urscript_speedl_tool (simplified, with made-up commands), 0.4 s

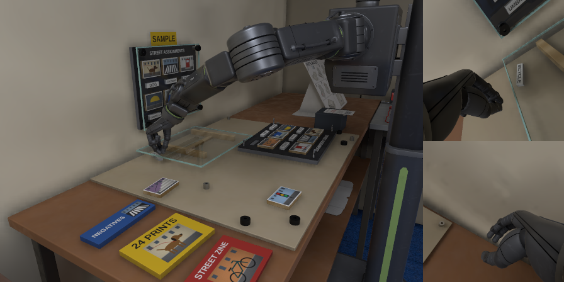R 199 191 1490, -1 100 0, -73 0 68, 24, tips 13 21 104, 20 57 105, 6 58 105, -8 34 55, -18 33 50. L -161 326 879, 0 100 0, 95 0 -31, 0, tips 13 -34 104, 20 -42 105, 5 -41 105, -9 -35 51, -18 -34 46. Base. Camera 394, -1 32 95, 100 2 0

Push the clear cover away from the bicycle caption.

right: speedl(in_tool([0.000, 0.000, 0.000, 0.00, 0.00, 0.00]), a=5)
right: rq_move(179)
right: set_thumb([0.000, 0.000, 0.000])
right: set_index([0.000, 0.000, 0.000])
right: set_middle([0.000, 0.000, 0.000])
right: set_ring([0.000, 0.000, 0.000])
right: set_little([0.000, 0.000, 0.000])
left: speedl(in_tool([0.011, 0.006, 0.056, 0.00, 0.00, 0.00]), a=5)
left: rq_move(254)
left: set_thumb([0.000, 0.000, 0.000])
left: set_index([0.000, 0.000, 0.000])
left: set_middle([0.000, 0.000, 0.000])
left: set_ring([0.000, 0.000, 0.000])
left: set_little([0.000, 0.000, 0.000])
set_base([0.000, 0.000, 0.000])
